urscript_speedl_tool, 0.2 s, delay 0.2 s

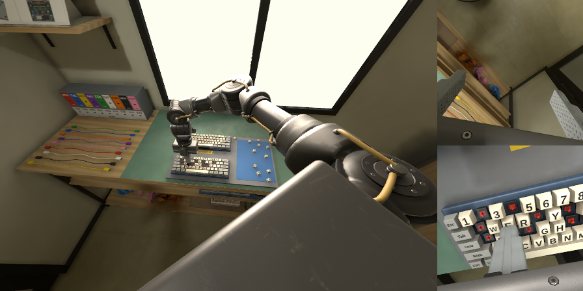R -158 623 425, -2 99 -14, 99 0 -10, 0. L -585 262 3, 0 100 0, -84 0 -54, 110. Head -33 50. Camera 1458, 0 76 64, 100 0 0

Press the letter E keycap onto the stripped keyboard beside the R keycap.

speedl(in_tool([-0.010, 0.004, -0.069, 0.00, 0.00, 0.01]), a=5) # right
rq_move(204) # right
speedl(in_tool([0.000, 0.000, 0.000, 0.00, 0.00, 0.00]), a=5) # left
rq_move(0) # left
set_head([0.00, 0.00])
